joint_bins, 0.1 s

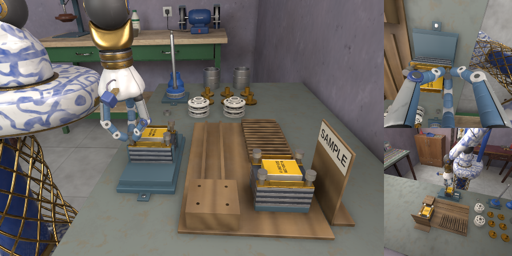R joints -30 44 -60 135 66 41 123, 358 -116 94, 0 1 -100, -92 40 0, 13, tips 0 -15 146, 11 7 145, -13 8 146. Torso joints 576. Base. Camera 541 -579 355, -9 88 -47, 100 8 -3

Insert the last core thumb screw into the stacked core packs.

128 129 127 128 129 129 137 25 128 127 128 129 129 128 127 129 128 128 128 128 128
